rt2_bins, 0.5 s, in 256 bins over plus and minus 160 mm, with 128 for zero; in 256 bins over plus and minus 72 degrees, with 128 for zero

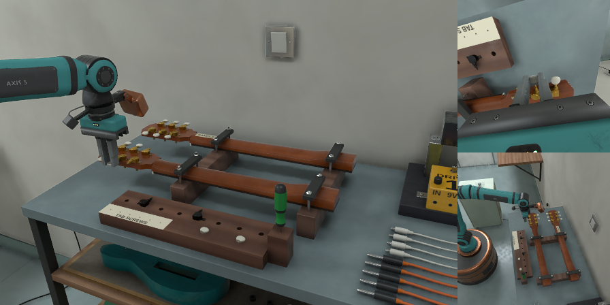R 684 -172 99, 0 0 -100, 4 100 0, 18. Base. Camera -72 -845 555, 83 37 -42, 39 -92 -4

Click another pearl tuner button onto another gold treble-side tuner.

0 133 128 128 128 128 128 226 128 128 128
